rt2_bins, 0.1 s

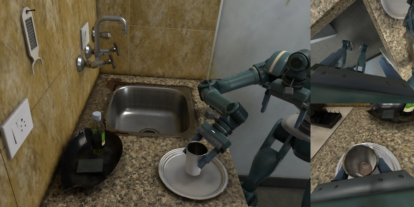R 629 -200 938, 76 -16 -63, -20 -98 1, 67. L 347 -63 1059, 0 0 -100, 0 -100 0, 110. Camera 1224 161 1554, -62 -58 -52, -71 70 7

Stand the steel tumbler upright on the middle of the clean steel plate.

0 128 128 125 128 128 128 122 128 128 128 128 128 128 0
